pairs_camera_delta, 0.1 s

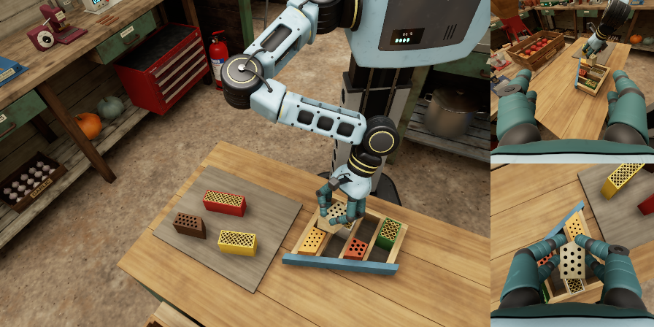R 208 121 737, -29 80 52, -59 -58 56, 11, tips 19 -16 128, 19 11 127, -19 26 131, -19 -25 131. L 550 37 514, -88 34 33, 0 -69 73, 112, tips 19 66 131, 19 -66 131, -19 -66 131, -19 66 131. Base. Camera 824, -13 -64 -76

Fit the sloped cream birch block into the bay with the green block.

R: position x=+55 y=+22 z=-27 rotation rx=-1.8 ry=-6.1 rz=-7.8 grip=-1 thumb thumb_x=+0 thumb_y=+1 thumb_z=+0 index index_x=+0 index_y=+0 index_z=+0 middle middle_x=+0 middle_y=-15 middle_z=-4 ring ring_x=+0 ring_y=+15 ring_z=-4 | L: position x=+1 y=+0 z=+0 | base forward=+0 left=+0 turn_left=+0.0
